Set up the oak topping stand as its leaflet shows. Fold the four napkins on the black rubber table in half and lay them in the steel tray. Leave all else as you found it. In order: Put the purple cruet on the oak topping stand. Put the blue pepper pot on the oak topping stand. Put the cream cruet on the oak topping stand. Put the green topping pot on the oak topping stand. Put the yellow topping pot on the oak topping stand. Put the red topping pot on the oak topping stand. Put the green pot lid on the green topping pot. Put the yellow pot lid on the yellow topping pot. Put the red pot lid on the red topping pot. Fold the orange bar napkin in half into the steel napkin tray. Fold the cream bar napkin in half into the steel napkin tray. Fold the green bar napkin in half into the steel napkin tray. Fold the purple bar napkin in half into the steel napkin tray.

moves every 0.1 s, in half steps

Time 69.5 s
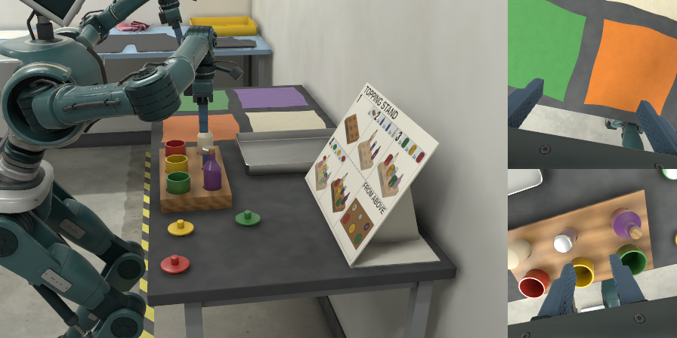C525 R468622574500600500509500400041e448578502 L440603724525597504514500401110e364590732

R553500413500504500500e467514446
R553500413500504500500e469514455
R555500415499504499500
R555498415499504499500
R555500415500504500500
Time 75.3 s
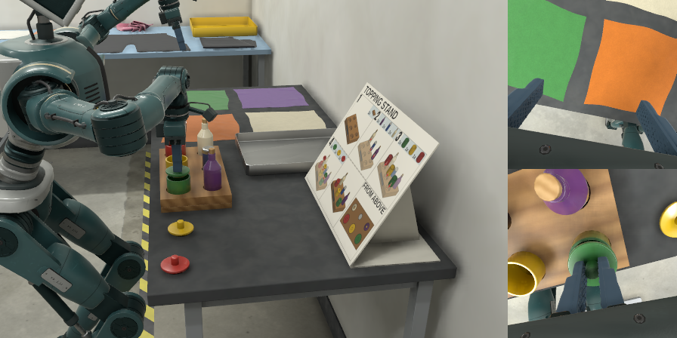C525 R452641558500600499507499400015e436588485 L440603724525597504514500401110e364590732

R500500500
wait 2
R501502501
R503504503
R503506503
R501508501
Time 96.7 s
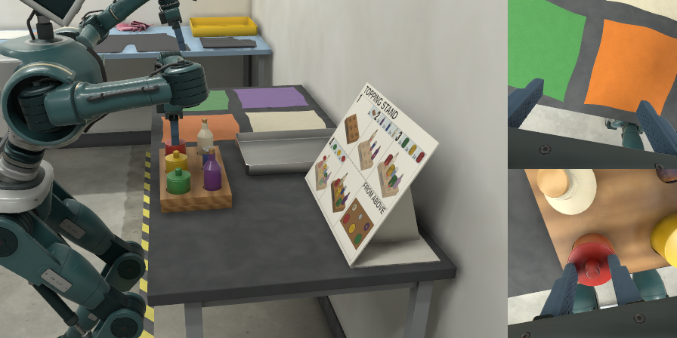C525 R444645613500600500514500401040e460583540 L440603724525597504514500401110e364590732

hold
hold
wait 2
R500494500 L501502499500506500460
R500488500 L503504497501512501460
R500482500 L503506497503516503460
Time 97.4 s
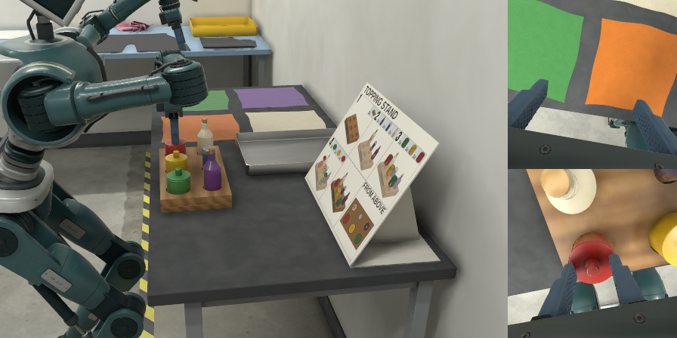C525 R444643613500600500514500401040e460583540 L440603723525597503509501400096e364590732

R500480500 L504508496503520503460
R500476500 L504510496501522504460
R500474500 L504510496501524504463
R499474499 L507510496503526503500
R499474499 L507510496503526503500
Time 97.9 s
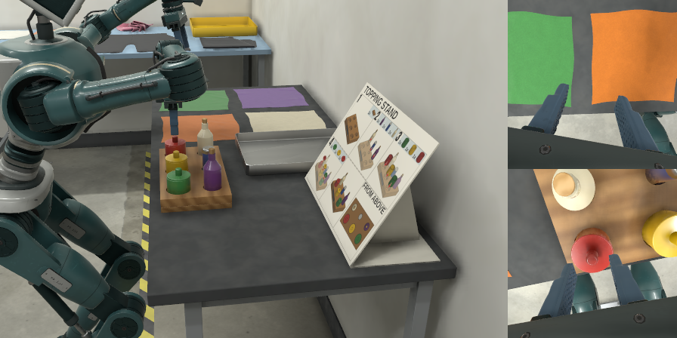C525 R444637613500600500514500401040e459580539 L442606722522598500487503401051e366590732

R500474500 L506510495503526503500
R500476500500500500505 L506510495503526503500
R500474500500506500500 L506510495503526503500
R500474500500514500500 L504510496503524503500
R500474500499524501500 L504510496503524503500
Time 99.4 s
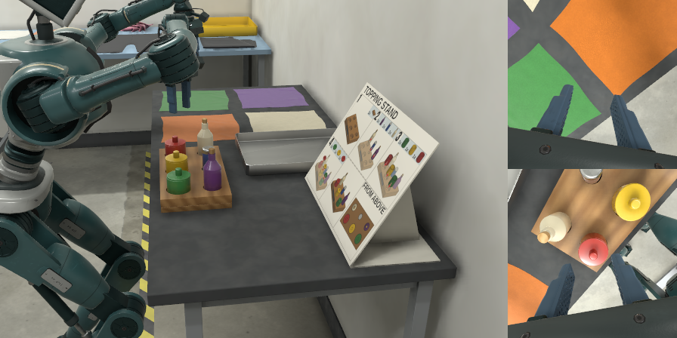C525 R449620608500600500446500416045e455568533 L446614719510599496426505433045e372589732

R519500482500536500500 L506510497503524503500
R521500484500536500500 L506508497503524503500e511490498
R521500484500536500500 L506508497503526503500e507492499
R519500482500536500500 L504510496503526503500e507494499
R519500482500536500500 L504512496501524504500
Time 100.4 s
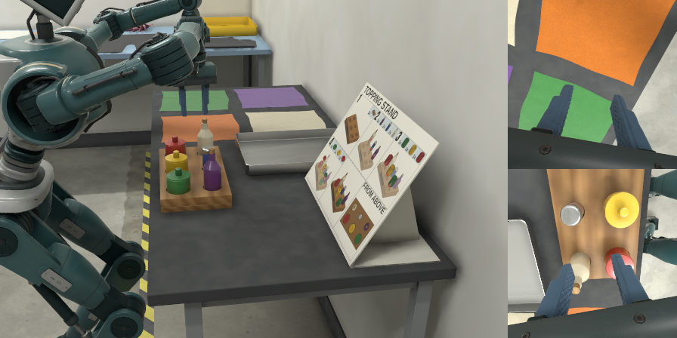C525 R460621599500600500404500472045e453567524 L449620717501600499403501476045e378587731

R515500489500526500500 L503506497501518501500
R512500492499520499500 L503504497501514501500
R507500493499514499500 L503504500501510501500
hold
L500502500
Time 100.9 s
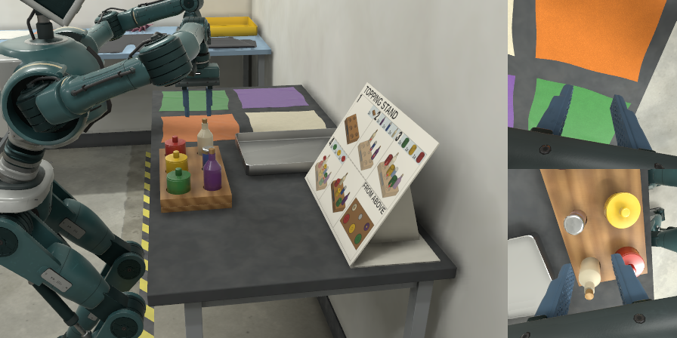C525 R462621597500600500401500485045e453566522 L450621717500600500401500486045e379587731

hold
L500500500
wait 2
L500500497 B500501500
L500500494 B500502500
L500500492 B500504500
L500500492 B500505500
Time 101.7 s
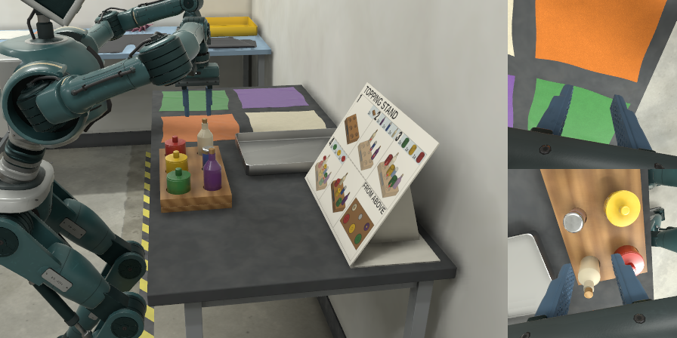C525 R462621598500600500401500485045e452566523 L450621717500600500401500486045e379586732

L502500490 B501505500
L500500489 B501505500
L501500486 B501507500
L502500485 B500508500
L502500485 B500509500
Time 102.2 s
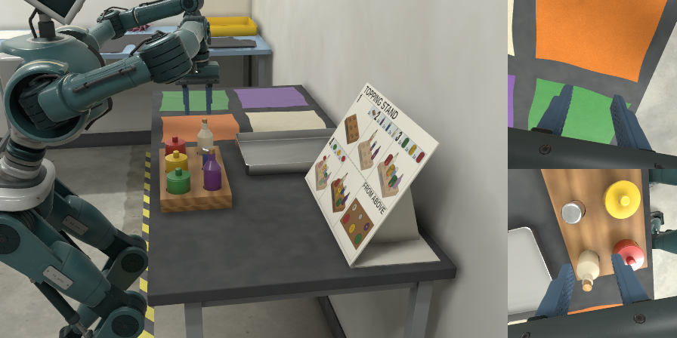C525 R461621602500600500401500485045e452566526 L450621717500600500401500486045e380586735

L502500482 B501509500
L502500479 B501510500
L502500479 B501511500
L501500477 B501511500
L500500476 B501512500
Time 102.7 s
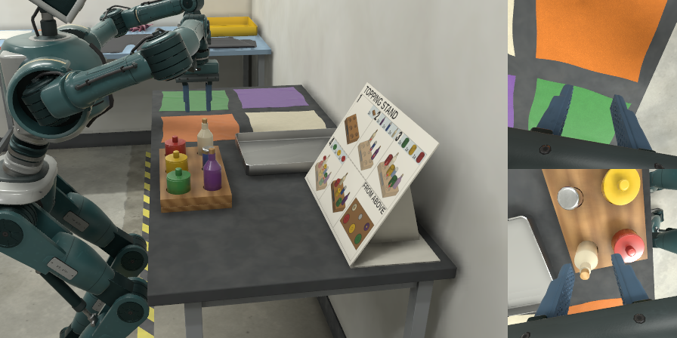C525 R461621607500600500401500485045e452566532 L450621717501600500401500486045e381586740

L503500473 B501513500
L503500473 B501514500
L503500473 B501514500
L501500472 B501515500
L501500469e512488495 B501515500
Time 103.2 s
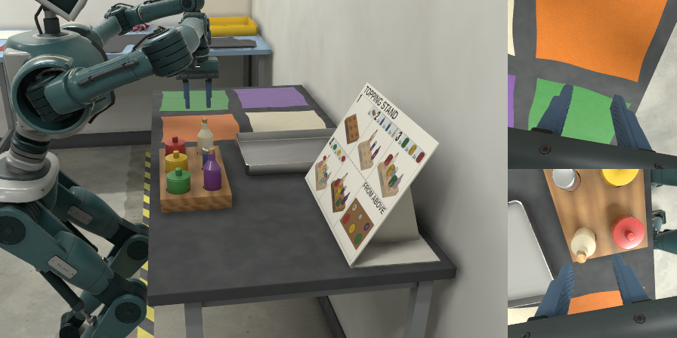C525 R461621615500600500401500485045e451566539 L450621717500600500401500486045e383585747

L501500469 B501515500
L503498468500500500500 B501516500
L503500468 B501517500
L503502468 B501517500
L503500468 B502517500
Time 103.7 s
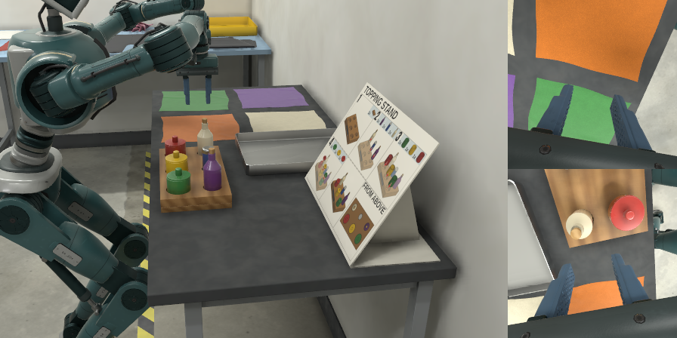C525 R460621624500600500401500485045e451566548 L450621717500600500401500486045e387583754

L503500465 B502517499
L503500465 B501517499
L503500465 B501517500
L503498465 B501517500
L503500468 B502518500
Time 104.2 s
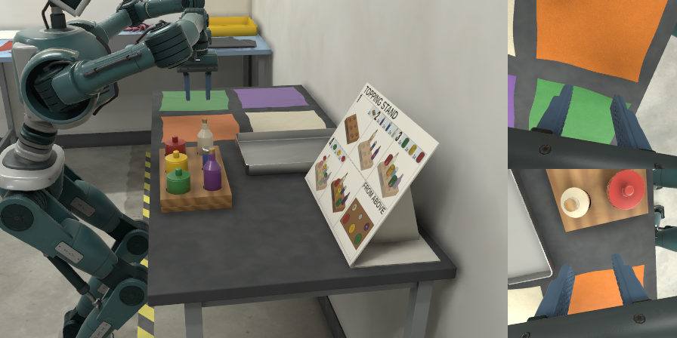C525 R459621633500600500401500485045e450566557 L450621716500600500401500486045e391581761

L501500466 B502518500
L503500465500500500500 B501517500
L503500465e520484487 B501517500
L503500465 B501517500
L503500468 B501517500
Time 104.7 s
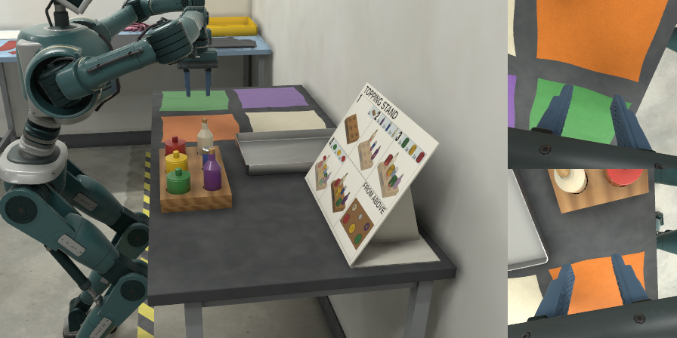C525 R459621642500600500401500485045e449566567 L450621717500600500401500486045e396578768

L503502468500500500500 B501517500
L501500466 B501516500
L503500468 B502516500
L501500469 B502515500
L503500470 B501515500
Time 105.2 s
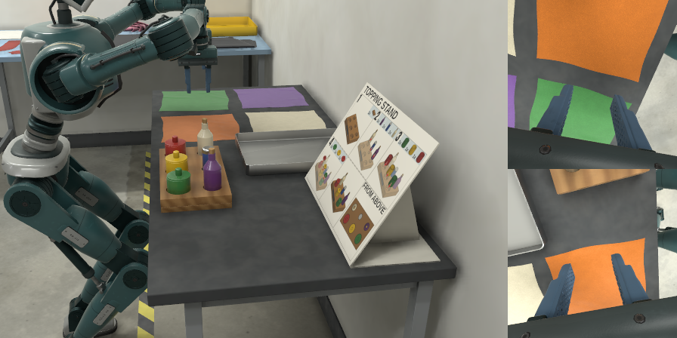C525 R458621651500600500401500485045e449566575 L450621716500600500401500486045e401576773

L501500472 B501514500
L501498472 B501514500
L503500473 B501513500
L502500476 B501513500
L501500477 B501512500
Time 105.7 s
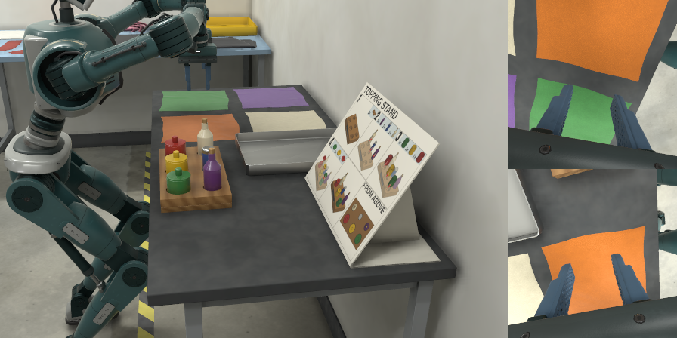C525 R458621658500600500401500485045e448566583 L450621717500600500401500486045e406575777

L501500477 B501512500
L502500479 B501510500
L502500479 B500510500
L502500482 B500509500
L499500484e508486488 B501508500
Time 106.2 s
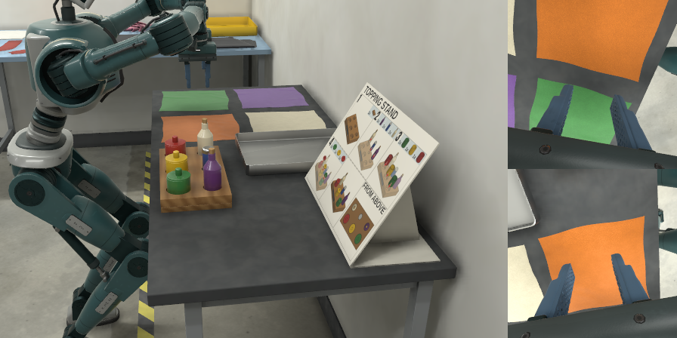C525 R457621663500600500401500485045e448566588 L450621717500600500401500486045e409574779

L501500486e506486489 B501507500
L502500487e507498493 B501507500
L502500490e507500493 B500506500
L500500492e507500493 B500504500
L500500492e506498495 B500503500
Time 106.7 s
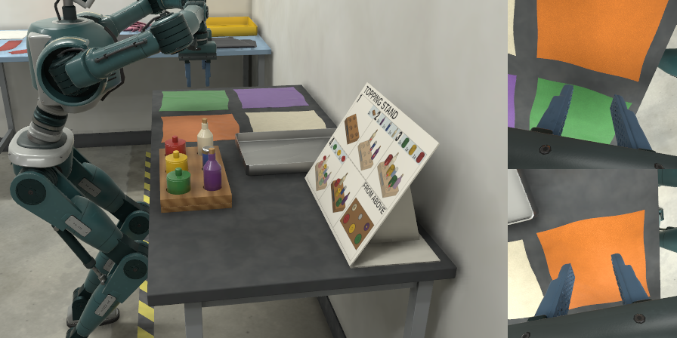C525 R457620666500600500401500485045e448566592 L450621717500600500401500486045e410572780

L500500494 B500503500
L500500497
hold
hold
hold
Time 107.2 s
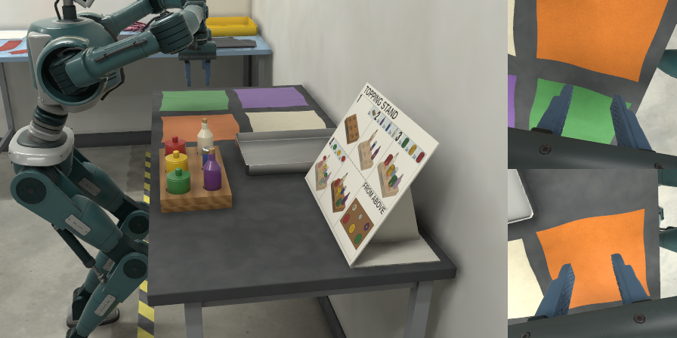C525 R457621667500600500401500485045e448566592 L450621716500600500401500486045e411572781

hold
R500520500 L501520499
R501544499 L503544497
R506570497 L504570499
R504586496 L506588500
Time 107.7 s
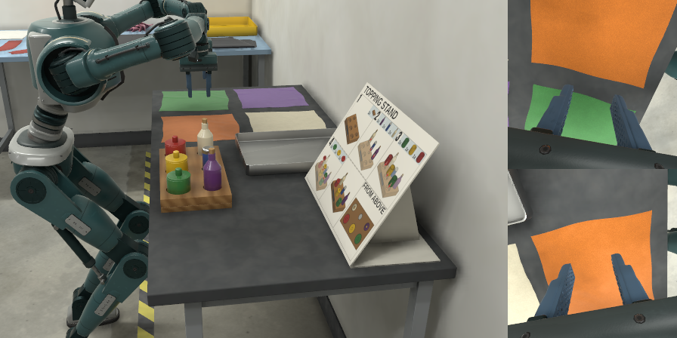C525 R458632667500600499401500485045e449570592 L450632716500600500401500486045e412576781

R503596497 L506596497e513536499
R503596497 L506596497
R503594497501502501500 L504596499501498499500
R501590499e510538505 L504592499
R501572499 L501572499
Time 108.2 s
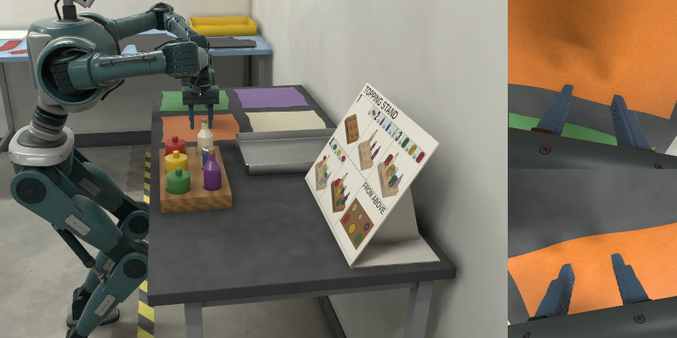C525 R458657666499600500401499486045e453582593 L451657715500600500401500485045e416587780

R501546501 L500546500
R501522501 L500522500
hold
hold
R499500499
L500500500
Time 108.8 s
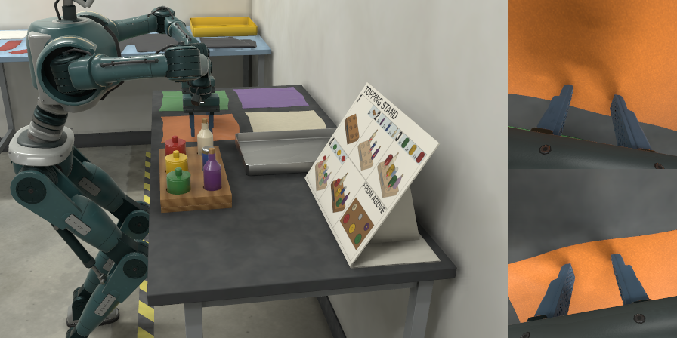C525 R458661666500600500401500486045e453585594 L451661715500600500401500485045e417590780

R500502500 L500502500
R500504500 L500506500
R500506500 L500506500
R500508500 L500506500
R500506500 L500506500
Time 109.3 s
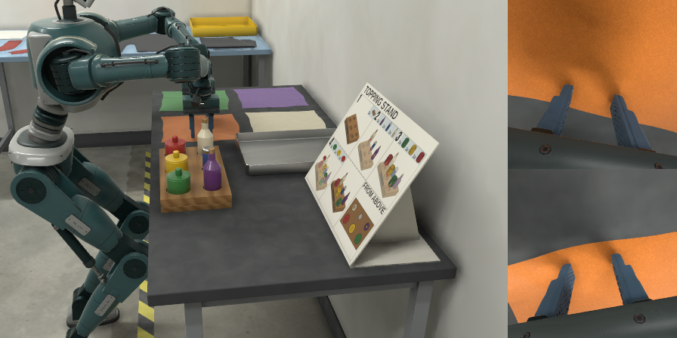C525 R458662666500600500401500486045e453586594 L451662715500600500401500485045e417591780

R500506500 L500508500
R500506500 L500508500
R500506500 L500506500
R500506500 L500506500
R500508500
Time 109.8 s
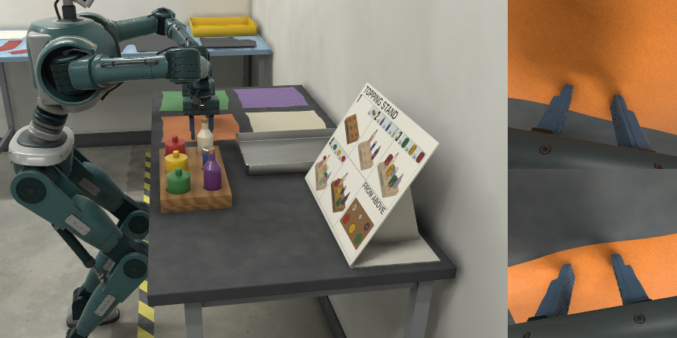C525 R458663666500600500401500486045e454586594 L451663715500600500401500485045e417591780

R500508500500500500500
hold
hold
R500506500501500501494 L500506500500500500493
hold
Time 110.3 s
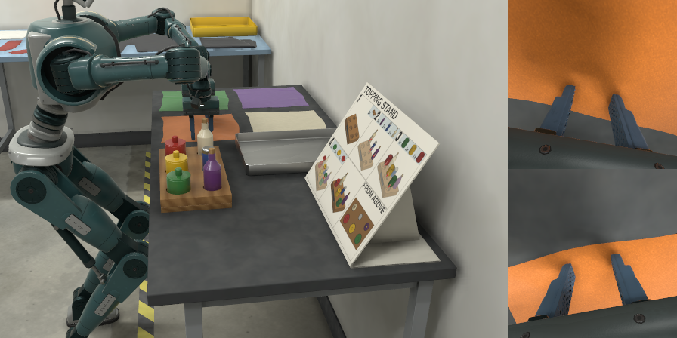C525 R458663666500600500401500486040e453586594 L451663715500600500401500485040e417591780

hold
R500506500499500501500
R500506500499500501494 L501506501500500500494
hold
hold
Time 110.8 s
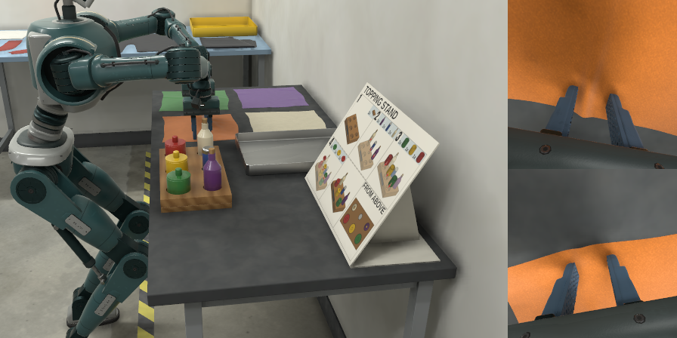C525 R458663666500600500401500486035e454586594 L451663715500600500401500486035e417591780

hold
R497506500501500501494 L501506501501500501494
hold
L499506501500500500500
hold
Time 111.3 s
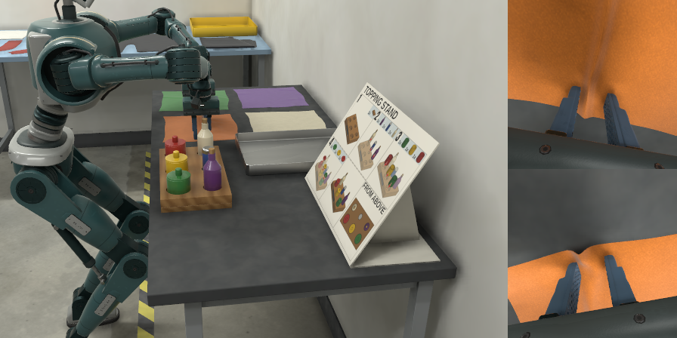C525 R458663666500600500401500486030e454586594 L451663715501600500401500486029e417591780

R499506499499500501494 L499506501500500500494
hold
hold
hold
R500508500500500500494 L501506501501500501495
hold
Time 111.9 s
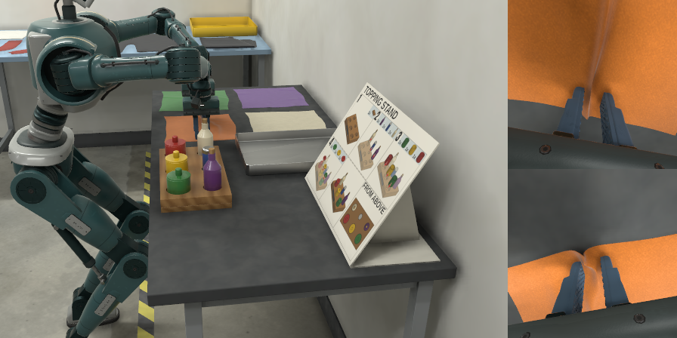C525 R458663666501600500401501486020e454586594 L451663715500600500401500486020e417591780

R500506500
R500506500
R500506500501498501494 L500506500500500500494
hold
hold
hold
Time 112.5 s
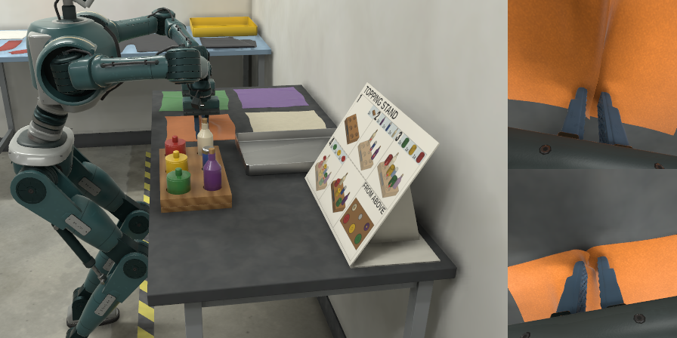C525 R458663666500600500401500485015e454587594 L451663715500600500401500486015e417591780

R500506500500500500494 L499506501500500500494
hold
L499508501
hold
R499506499499500501495 L499506501500500503495
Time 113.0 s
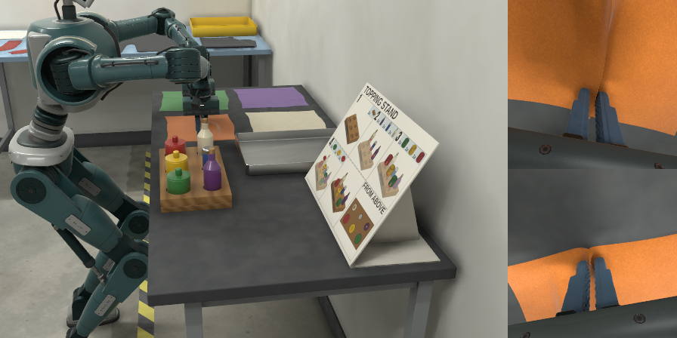C525 R458663666500600500401500485004e454586594 L452663715501600500401501486005e417591780

L499506501500500503495
hold
hold
L496508501
hold
hold
R501508499
hold
R501506499 L496506501
hold
L496508501
hold
hold
hold
hold
hold
L496506501
hold
L496508501
hold
hold
hold
hold
hold
L496506501
hold
L496508501
hold
hold
hold
hold
hold
L496506501
hold
hold
L496508501
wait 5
L496506501
hold
L496508501
hold
hold
hold
hold
L496506501
hold
L496508501
hold
hold
hold
hold
R501496499500502500500 L496498501
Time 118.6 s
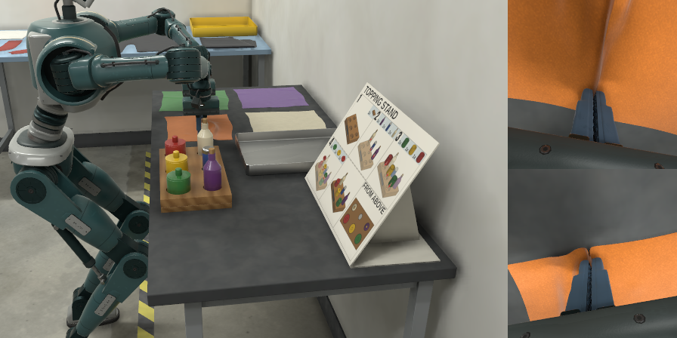C525 R458663666500600500401500485002e454586594 L452663716501600500401501486002e417592780

R501486499 L497488500
R501468499 L500468500
R501452499 L501452501500502500500
R503440500 L501440501
R503436500500502500500 L503434500
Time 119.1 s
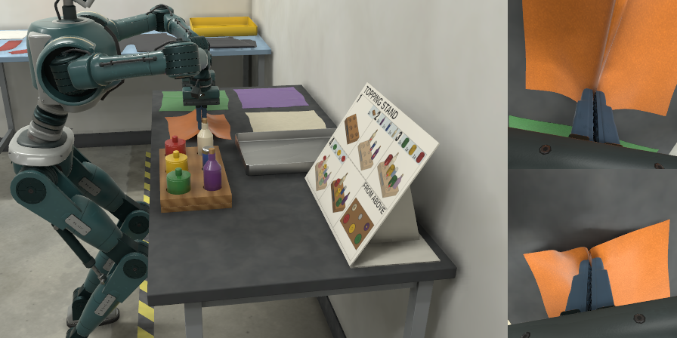C525 R459654666500600500401500486002e453582593 L452654716500600499401500486002e416588781

R504432499 L504432499
R504432499 L506432500e496462496
R506436500 L506436500500502500500
R506444500 L504442502
R506458500 L504456502
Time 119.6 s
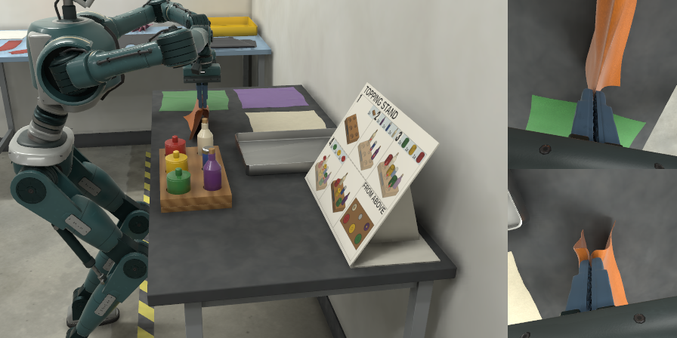C525 R460636666500600500401500487002e450574592 L453637716500600500401500487002e414580780

R506470500 L507468502
R506482500500502500500 L510482502501502501500
R508488503500504500500 L515490502501504499500
R511492503500508500500 L521492505503508497500
R511494503503512500500 L528492507503510497500
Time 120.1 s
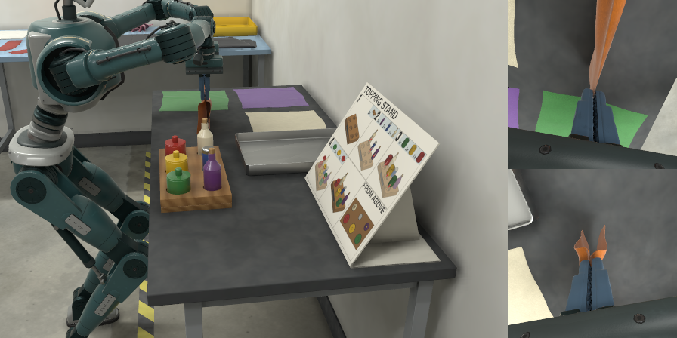C525 R462631667500600500400500490002e450572592 L457631716501600501400501490002e415578779

R510494505503514500500 L536494507504514496500
R512494508503516500500e498492504 L542496508506516495500
R514494509503520500500e498492504 L546496509506520495500
R515494511506522500500e499496501 L552494509506522495500
R516494512506524500500 L558494510507524493500
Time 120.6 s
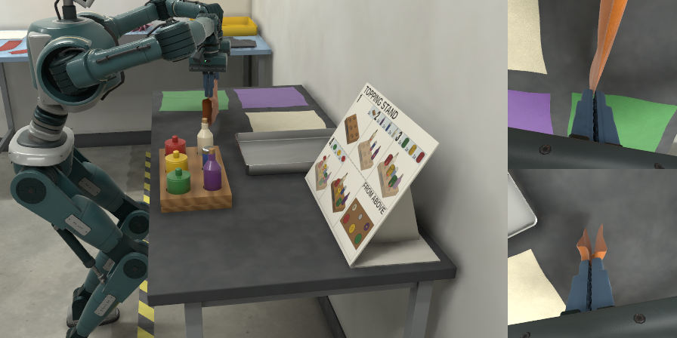C525 R465629669500600504400500507002e450571593 L468630718505600505400505507002e419577775

R515494513506526500500 L559496508507526490500
R515496516506528497500 L563496507506530489500e516498479
R518496519506530497500 L566496507506530489500e517494477
R519496521506532497500 L568496506506532489500
R520496522507532499500 L569496504505532487500
